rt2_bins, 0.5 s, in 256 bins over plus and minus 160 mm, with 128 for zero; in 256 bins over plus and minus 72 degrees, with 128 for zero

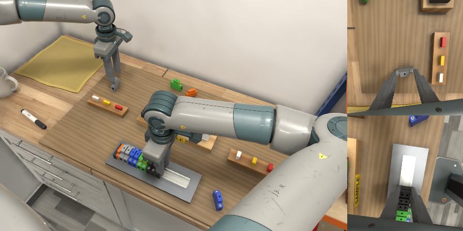R 429 -73 73, 1 0 -100, -100 -7 -1, 25. L 670 294 89, 0 0 -100, -98 -21 0, 44. Base. Camera 120 -258 748, 57 29 -77, 49 -87 4

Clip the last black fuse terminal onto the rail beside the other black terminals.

0 130 129 137 128 128 128 254 129 128 127 128 128 128 167 128 128 128
